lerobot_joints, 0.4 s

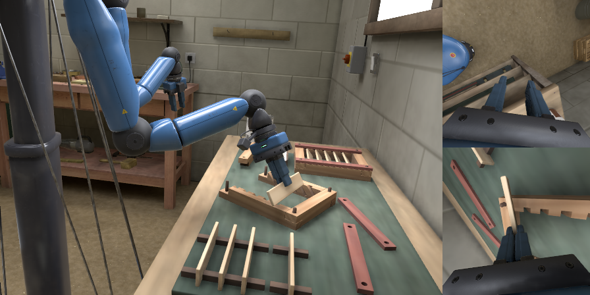R joints -10 9 102 -25 -91 -40, 561 -228 1037, 37 -37 -85, -61 60 -52, 7. L joints 51 1 128 0 -114 -102, 314 502 1091, 16 20 -97, 76 60 25, 37. Torso joints 838. Base. Camera 240 -1047 1388, 17 94 -30, 99 -16 6
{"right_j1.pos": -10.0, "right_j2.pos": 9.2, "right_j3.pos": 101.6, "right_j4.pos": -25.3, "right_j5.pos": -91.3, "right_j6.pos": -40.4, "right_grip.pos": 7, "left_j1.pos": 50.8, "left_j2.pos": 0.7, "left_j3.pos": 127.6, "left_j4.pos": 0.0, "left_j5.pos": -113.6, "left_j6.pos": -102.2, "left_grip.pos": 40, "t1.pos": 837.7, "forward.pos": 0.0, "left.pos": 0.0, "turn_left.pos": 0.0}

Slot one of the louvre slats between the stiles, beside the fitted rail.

{"right_j1.pos": -19.7, "right_j2.pos": 14.3, "right_j3.pos": 88.8, "right_j4.pos": -36.6, "right_j5.pos": -88.0, "right_j6.pos": -23.2, "right_grip.pos": 0, "left_j1.pos": 50.8, "left_j2.pos": 0.6, "left_j3.pos": 127.8, "left_j4.pos": 0.0, "left_j5.pos": -113.7, "left_j6.pos": -102.2, "left_grip.pos": 40, "t1.pos": 837.7, "forward.pos": 0.0, "left.pos": 0.1, "turn_left.pos": 0.0}
